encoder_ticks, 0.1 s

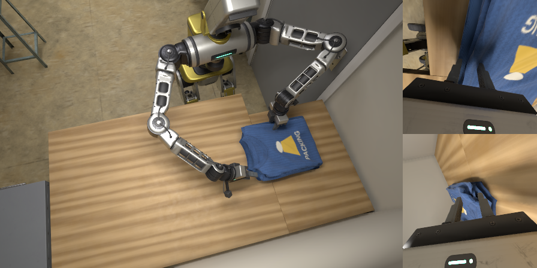R joints 81 32 -97 67 -43 39 25, 599 -49 99, 24 78 -58, -17 -55 -82, 36. L joints 108 45 -124 120 -96 62 156, 395 178 58, 12 -2 -99, 98 -13 12, 36. Torso joints 374. Base. Camera 748 -375 1223, -34 16 -93, 36 93 3
2974,2407,949,2812,1559,2497,2330,36,3276,2564,634,3411,951,2757,3824,36,374,0,0,2048

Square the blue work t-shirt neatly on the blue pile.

2974,2407,949,2811,1559,2498,2330,36,3273,2565,633,3412,941,2752,3828,36,374,0,0,2048
